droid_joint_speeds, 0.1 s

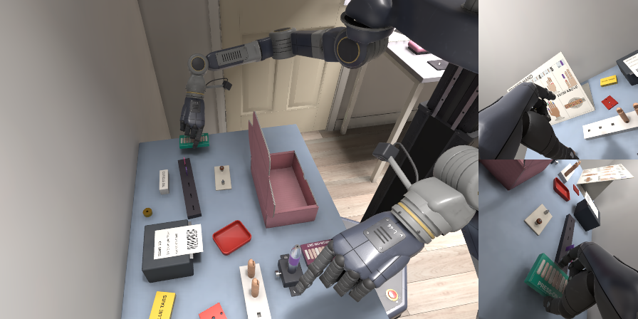R joints 75 71 -87 67 108 -68 -94, 505 -412 56, 24 -7 -97, 30 95 0, 33, tips 15 14 124, 15 80 126, 6 44 64, -10 41 57, -21 41 52. L joints 50 55 -47 128 35 -104 32, 464 222 269, 27 0 -96, -96 0 -27, 72, tips 15 12 123, 15 -106 124, 6 -43 74, -10 -40 66, -21 -39 60. Torso joints 563. Base. Camera 663 338 723, -27 -64 -72, -91 41 -2

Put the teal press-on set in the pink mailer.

[0.40, 0.24, -0.07, 0.84, -0.05, 0.50, 0.81, 0.81, 0.000, 0.000, 0.000, 0.000, 0.000, 0.000, 0.000, 0.010, -0.005, 0.000, 0.000, 0.000, 0.000, 0.000, 0.000, -0.01, 0.02, 0.02, 0.00, 0.02, -0.02, 0.01, 0.25, 0.000, 0.000, 0.000, 0.000, 0.000, 0.000, 0.000, 0.000, 0.000, 0.000, 0.000, 0.000, 0.000, 0.000, 0.000, -0.005, 0.000, 0.000, 0.00]
